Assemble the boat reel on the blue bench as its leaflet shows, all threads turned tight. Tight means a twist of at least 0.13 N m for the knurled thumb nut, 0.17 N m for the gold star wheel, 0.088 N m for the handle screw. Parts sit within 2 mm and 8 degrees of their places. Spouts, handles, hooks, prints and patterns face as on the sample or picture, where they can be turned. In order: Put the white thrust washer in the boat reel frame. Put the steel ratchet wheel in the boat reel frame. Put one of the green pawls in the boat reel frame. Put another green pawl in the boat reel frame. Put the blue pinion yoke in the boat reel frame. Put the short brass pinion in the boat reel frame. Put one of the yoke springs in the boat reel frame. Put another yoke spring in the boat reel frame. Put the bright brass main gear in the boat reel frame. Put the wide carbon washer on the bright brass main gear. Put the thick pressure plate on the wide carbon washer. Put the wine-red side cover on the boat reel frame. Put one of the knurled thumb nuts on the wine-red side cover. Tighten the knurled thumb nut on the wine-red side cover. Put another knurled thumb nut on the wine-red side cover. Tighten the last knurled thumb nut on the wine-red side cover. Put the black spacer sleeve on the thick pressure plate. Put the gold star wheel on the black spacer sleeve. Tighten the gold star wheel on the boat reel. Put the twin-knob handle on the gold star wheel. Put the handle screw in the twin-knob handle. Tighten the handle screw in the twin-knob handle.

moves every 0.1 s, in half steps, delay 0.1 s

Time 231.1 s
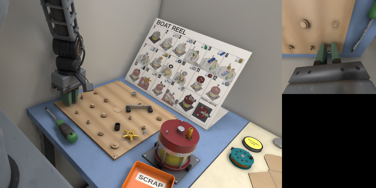C532 R454614399500600500447500415016e451491355

R503478497
R522466489500498500500
R547460479500496500500
R571464467500494500500
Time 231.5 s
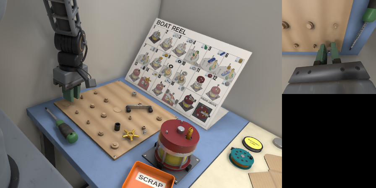C532 R457608398500600500448500414016e452488352

R587468460500494500500
R595472458500494500500
R595472458498494500500
R595472456498492500500
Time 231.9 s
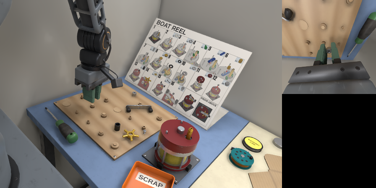C532 R476602389499600500452500412016e461481345

R595472456500492498500
R595472456500494498500
R595472456500494498500
R595472458500492500500
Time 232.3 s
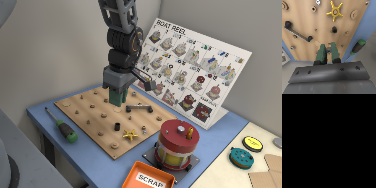C532 R497595380500600500457500410016e471477337

R595472458500492500500
R595472458500494498500
R593472456500494498500
R593472458500492500500
